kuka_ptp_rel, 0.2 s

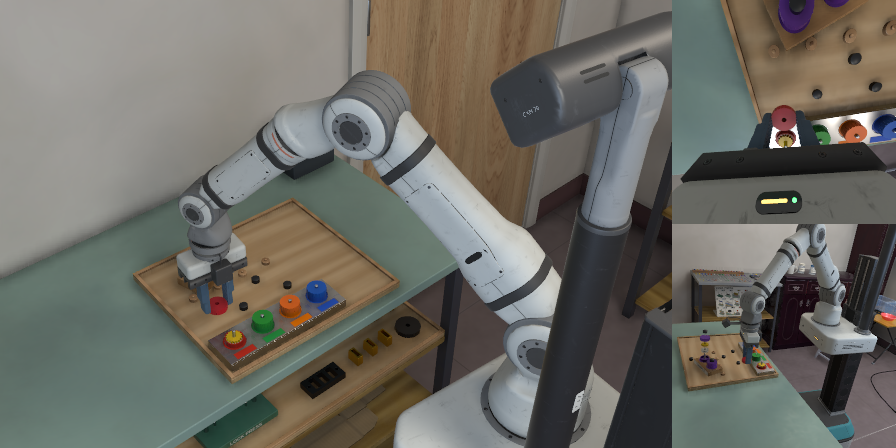R joints -28 42 95 0 43 29, 570 273 75, 0 0 -100, -1 -100 0, 33. Torso joints 500. Base. Camera -476 750 1161, 64 -45 -63, -57 -82 0

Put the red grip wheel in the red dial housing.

PTP_REL {A1 -2.11, A2 -3.75, A3 6.97, A4 -0.07, A5 -3.44, A6 2.15}
GRIP(28.3)
